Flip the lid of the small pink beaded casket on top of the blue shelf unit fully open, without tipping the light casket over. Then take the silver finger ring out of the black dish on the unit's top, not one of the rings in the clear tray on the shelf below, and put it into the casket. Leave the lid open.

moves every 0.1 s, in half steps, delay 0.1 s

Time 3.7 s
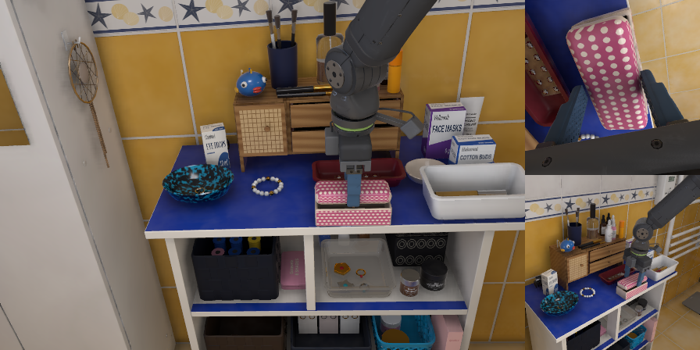C532 R527616421501600503490503401061

R500492508457500505500
R500492508462500504511
R501496504476500504500
hold
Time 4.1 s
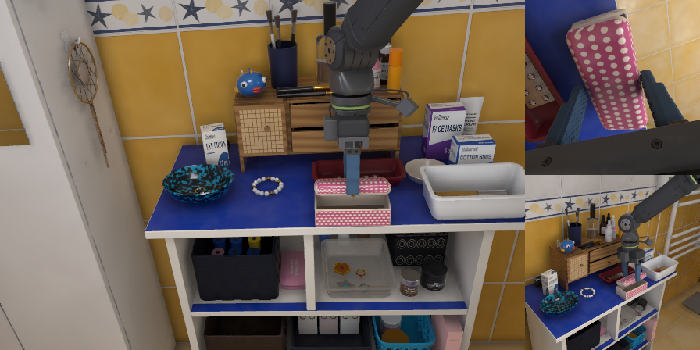C532 R527614422498598479490479403061

hold
R500500500502500499500
R500504500515500498500
R498508499532500498500
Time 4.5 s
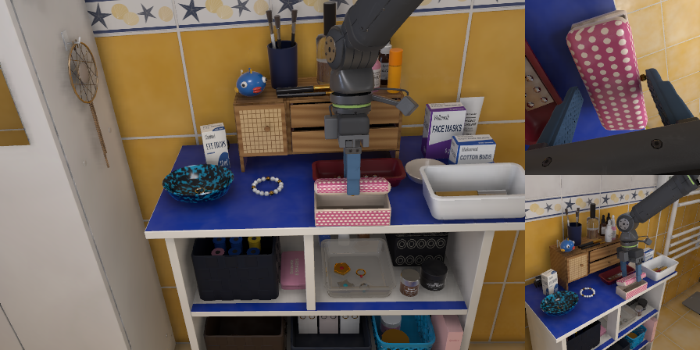C532 R527615422498598481490481402072

R500510500540500496500
R501510502540500496500
R502510507540500496500
R501506511542500497500
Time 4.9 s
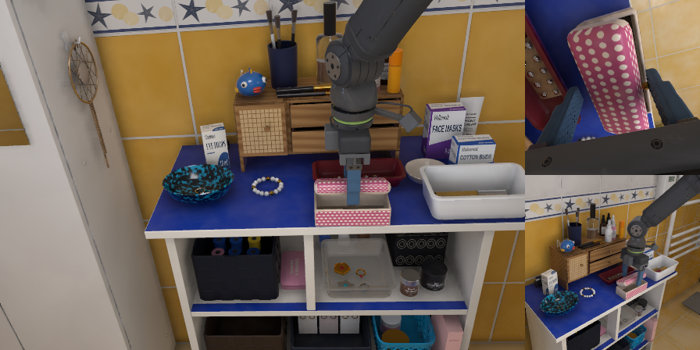C532 R527617423501600510490510401072

R500488515540500496500
R500468516538500498500
R500462516523500498500
R499466518
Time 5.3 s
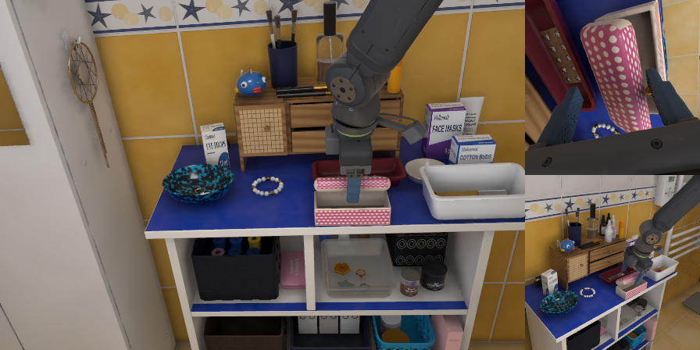C532 R527613425503594533491533406072

R503470521
R502470523
R503476526
R503478528
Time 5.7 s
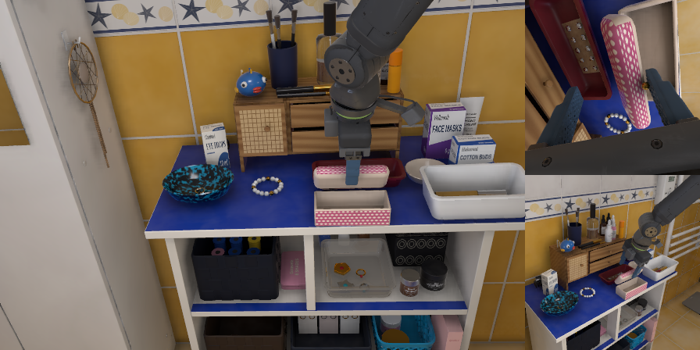C532 R527607430503594534491534406072

R502482530
R502486532
R503498536
R505506536
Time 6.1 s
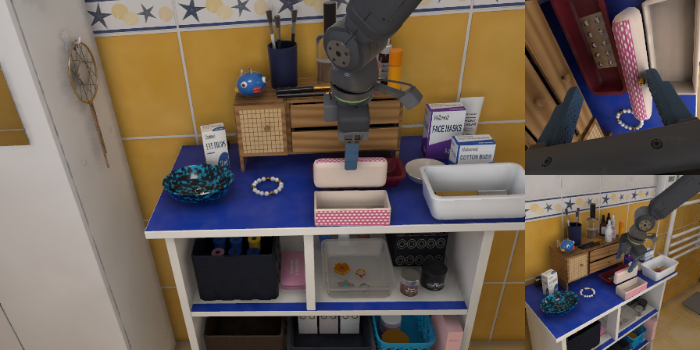C532 R528603436503594534491534406072

R502508525
hold
R499500502502500501500
R500500500
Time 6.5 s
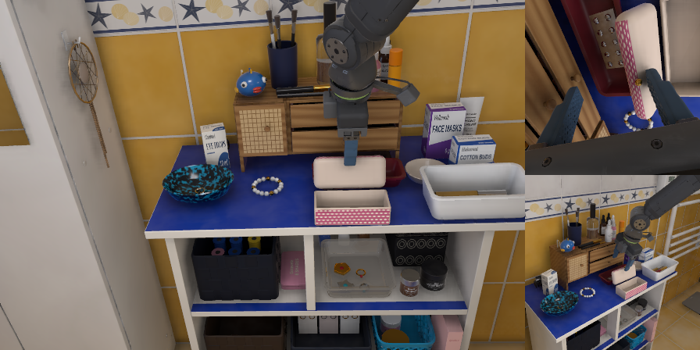C532 R528605440503594533491534406072

hold
R495498497
R474482489496508501500
R444466483491518504468
